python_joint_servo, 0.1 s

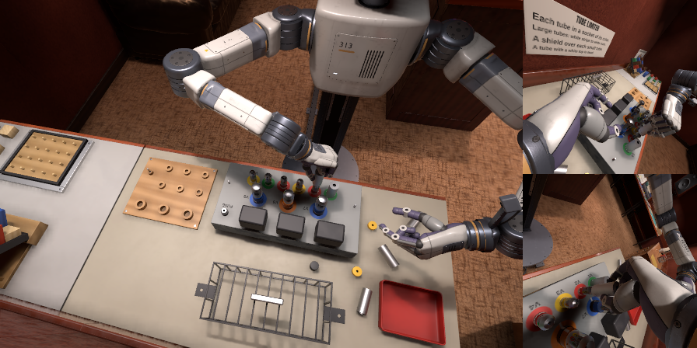R joints 94 44 -91 110 119 -59 -67, 454 -55 170, 22 14 -97, -51 86 0, 12, tips 15 28 124, 15 66 125, 6 45 62, -10 42 56, -22 42 51. L joints 76 49 -73 81 144 -57 3, 579 116 246, -48 -77 -43, -84 54 -2, 24, tips 15 -20 124, 15 -74 125, 6 -44 74, -10 -40 66, -21 -39 59. Torso joints 671. Base. Camera 837 -103 854, -45 -14 -88, -23 97 -4
right.servo_j([1.641, 0.770, -1.593, 1.923, 2.075, -1.030, -1.164])
right.gripper.move(0.012)
right.move_thumb(0.015, 0.028, 0.124)
right.move_index(0.015, 0.066, 0.125)
right.move_middle(0.006, 0.045, 0.062)
right.move_ring(-0.010, 0.042, 0.056)
right.move_little(-0.022, 0.042, 0.051)
left.servo_j([1.334, 0.860, -1.283, 1.414, 2.508, -0.990, 0.047])
left.gripper.move(0.024)
left.move_thumb(0.015, -0.020, 0.124)
left.move_index(0.015, -0.074, 0.125)
left.move_middle(0.006, -0.044, 0.074)
left.move_ring(-0.010, -0.040, 0.066)
left.move_little(-0.021, -0.039, 0.059)
torso.move(0.671)
base.move(0.000, 0.000, 0.000)

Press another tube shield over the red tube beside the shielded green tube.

right.servo_j([1.641, 0.771, -1.593, 1.922, 2.074, -1.031, -1.161])
right.gripper.move(0.000)
right.move_thumb(0.016, 0.038, 0.121)
right.move_index(0.016, 0.055, 0.122)
right.move_middle(0.006, 0.045, 0.063)
right.move_ring(-0.011, 0.043, 0.056)
right.move_little(-0.021, 0.041, 0.051)
left.move_index(0.015, -0.073, 0.125)
left.move_little(-0.021, -0.039, 0.058)
